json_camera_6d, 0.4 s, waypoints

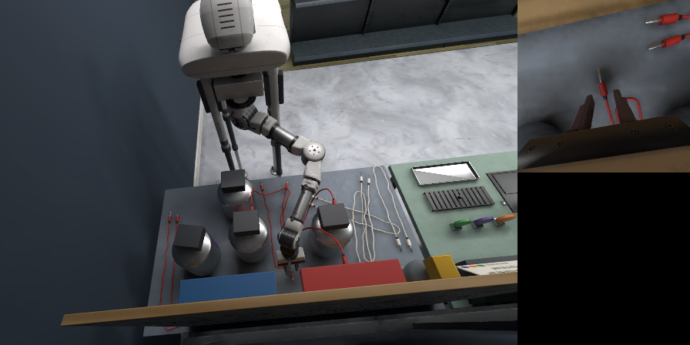R 140 416 1051, 12 76 64, -99 15 0, 36. Base. Camera 1910, -9 -53 -84
{"arm": {"position": [0.140, 0.416, 1.051], "rotation": [0.096, 0.637, -0.765, -0.988, 0.154, 0.004], "gripper": 0.036}, "base": [0.000, 0.000, 0.000]}

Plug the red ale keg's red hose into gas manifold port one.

{"arm": {"position": [0.145, 0.442, 1.076], "rotation": [0.104, 0.636, -0.765, -0.987, 0.161, -0.001], "gripper": 0.036}, "base": [0.000, 0.000, 0.000]}
